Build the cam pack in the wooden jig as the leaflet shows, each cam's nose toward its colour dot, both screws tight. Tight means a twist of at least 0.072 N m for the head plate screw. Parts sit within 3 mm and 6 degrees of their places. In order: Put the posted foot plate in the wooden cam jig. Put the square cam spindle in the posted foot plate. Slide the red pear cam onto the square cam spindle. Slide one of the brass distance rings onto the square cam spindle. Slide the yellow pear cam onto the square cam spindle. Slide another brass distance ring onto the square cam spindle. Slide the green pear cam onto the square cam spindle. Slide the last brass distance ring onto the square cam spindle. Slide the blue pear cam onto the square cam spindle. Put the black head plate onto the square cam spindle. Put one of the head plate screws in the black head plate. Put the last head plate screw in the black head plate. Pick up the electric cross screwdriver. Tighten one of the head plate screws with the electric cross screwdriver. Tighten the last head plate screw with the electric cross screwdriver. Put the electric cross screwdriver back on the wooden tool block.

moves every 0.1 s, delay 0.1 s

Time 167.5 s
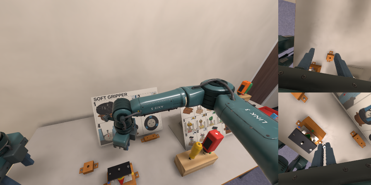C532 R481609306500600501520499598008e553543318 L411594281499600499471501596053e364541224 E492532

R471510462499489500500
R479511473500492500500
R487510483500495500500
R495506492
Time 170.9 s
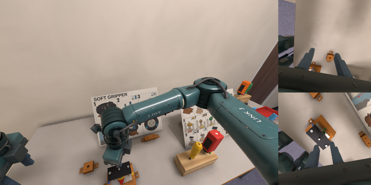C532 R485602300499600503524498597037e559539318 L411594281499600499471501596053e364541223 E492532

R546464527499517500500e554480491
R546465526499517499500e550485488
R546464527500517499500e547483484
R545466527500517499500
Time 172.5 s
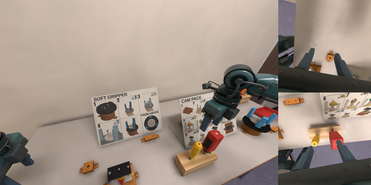C532 R576583317500600501594500534062e628540265 L411594281499600499471501596053e364541224 E492532

R521504499499506499500
R509502500
hold
hold
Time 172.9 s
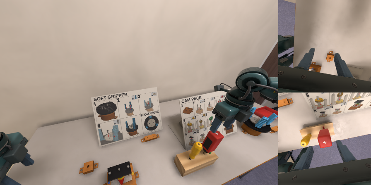C532 R579584317500600500595500530062e629540261 L411594281499600499471501596053e364541224 E492532

hold
R500505500
R500511498499501501500
R501520498
R501526498499501500500
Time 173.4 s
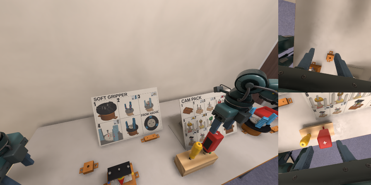C532 R579589316499600499596501529062e630541260 L411594281499600499471501596053e364541224 E492532

R500529499
R500529499
R500528500
R500526500
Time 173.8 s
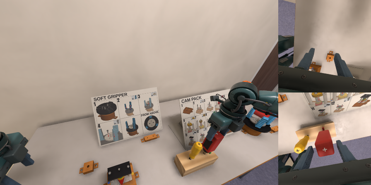C532 R580599316500600498596501529062e630542260 L411594281499600499471501596053e364541224 E492532

R500521501
R500515500
R500510500
R500506500
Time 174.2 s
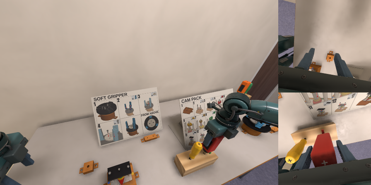C532 R579607316500600498596501529062e630543261 L411594281499600499471501596053e364541224 E492532

hold
hold
R500500500500500500468
hold
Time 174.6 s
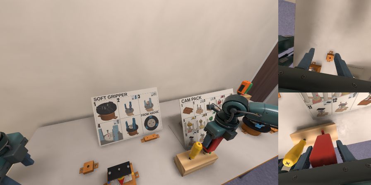C532 R579608316500600499596501529062e630543261 L411594281499600499471501596053e364541224 E492532

hold
hold
hold
hold
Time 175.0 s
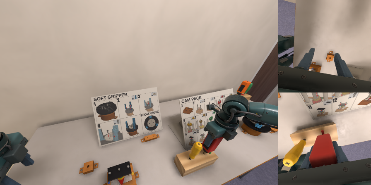C532 R579608316500600499596501529042e630543261 L411594281499600499471501596053e364541224 E492532

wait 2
R500495500
R500489500
R500478500
R500470500
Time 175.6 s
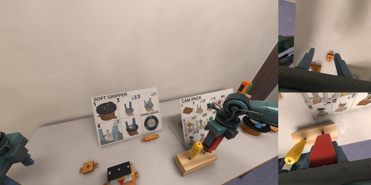C532 R579604316500600498596501529042e630543260 L411594281499600499471501596053e364541223 E492532

R499464501
R498463502500499500500
R492463508500497500500
R485465516500494500500
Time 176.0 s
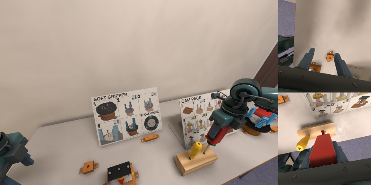C532 R578590317500600499595501531042e629541262 L411594281499600499471501596053e364541224 E492532

R476467528500491500500e485486538
R468468536500488500500e478481548
R462470536501486500500
R458474528501485500500
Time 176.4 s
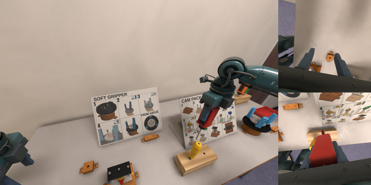C532 R566577330500600498589501546042e621535280 L411594281499600499471501596053e364541223 E492532

R454481511501485500500
R449488493501485500500
R445495478501485501500e478491523
R444498471500485501500e476488522
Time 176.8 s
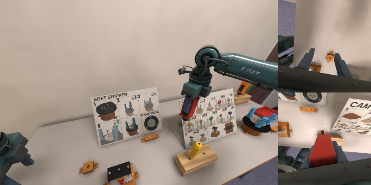C532 R546571329500600500577500564042e610530293 L411594281499600499471501596053e364541223 E492532

R443499468500485500500
R443499468500485500500
R442500468500485501500
R443499468500485501500
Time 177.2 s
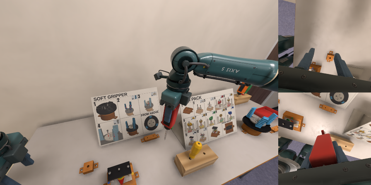C532 R522571316500600500561500579042e596526304 L411594281499600499471501596053e364541224 E492532

R443499468500485501500
R443499468500485501500
R445499470500486501500e444489516
R449499472500487500500e446489511
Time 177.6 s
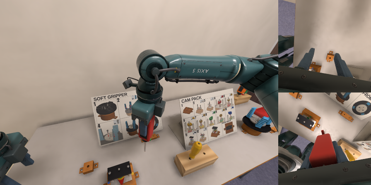C532 R499571303500600500543500590042e574522313 L411594281499600499471501596053e364541224 E492532

R461499478500490500500
R474499485500493501500
R488499494
R497499499
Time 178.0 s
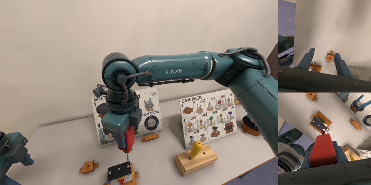C532 R487571296500600500533500594042e561520315 L411594281499600499471501596053e364541224 E492532

R500499500500500500500
hold
R500500500
R501502501
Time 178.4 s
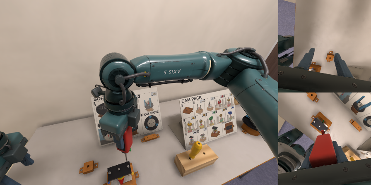C532 R487571296500600500533500594042e561520315 L411594281499600499471501596053e364541224 E492532

R501506500
R501511500
R501514500500500499500
R501514500
